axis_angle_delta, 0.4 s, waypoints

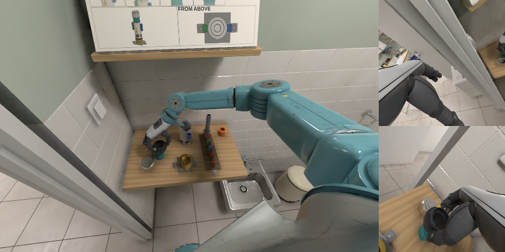R 515 -101 109, 0 0 -100, 17 99 0, 51, tips 15 13 124, 22 80 125, 4 79 125. L 284 293 508, 0 0 -100, -100 0 0, 96, tips 15 12 123, 21 -106 124, 4 -106 125. Base. Head -28 45. Camera 127 -38 604, 62 -33 -71, -47 -88 0

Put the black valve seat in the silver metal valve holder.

right position: -3.8 -4.2 -0.3; rotation: 0.00 0.01 1.00 17.1; gripper: 3.7; thumb: 0.3 3.3 -0.8; index: -0.1 -2.3 -0.5; middle: 0.1 -1.2 -0.3
left position: 0.0 0.0 0.0
base: 0.0 0.0 0.0
head: 0.1 -0.1
